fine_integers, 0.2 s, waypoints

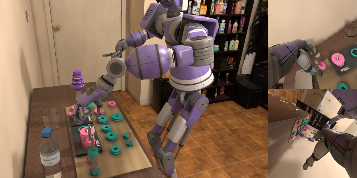R 329 -352 204, 94 30 -15, -30 95 0, 96, tips 15 -12 123, 21 106 124, 4 106 125, -13 107 122. L 576 394 214, 0 0 -100, -100 -1 0, 50, tips 15 -14 124, 24 -79 125, 6 -79 126, -10 -40 66. Base. Camera 666 1133 677, -30 -85 -42, -95 32 3
32855,-35237,20407,-2601,17030,2263,9600,1495,-1207,12305,2112,10567,12423,395,10634,12532,-1255,10671,12162,57617,39423,21414,22328,-22071,21,4973,1535,-1421,12421,2377,-7911,12539,596,-7877,12557,-998,-4023,6632,0,0,0

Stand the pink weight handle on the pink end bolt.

32853,-35235,20410,-2600,17030,2264,9600,1492,-1200,12307,2112,10562,12425,393,10631,12533,-1256,10666,12164,57642,39327,20163,22328,-22070,9,5010,1535,-1341,12446,2375,-7960,12539,595,-7897,12561,-998,-4093,6585,4,1,0
